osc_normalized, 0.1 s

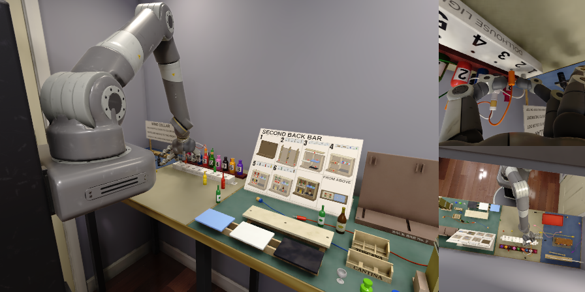R 619 374 913, 42 44 -80, -72 69 0, 15, tips 0 -21 158, 30 122 159, 0 18 160, -30 125 157. Base. Camera -106 -501 1275, 73 64 -25, 66 -75 1

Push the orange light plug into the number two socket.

[0.000, 0.000, 0.000, 0.000, 0.000, 0.000, 0.90, 0.000, 0.015, 0.000, 0.000, 0.000, 0.000, 0.000, -0.016, 0.000, 0.000, 0.000, 0.000, 0.000, 0.000, 0.000]
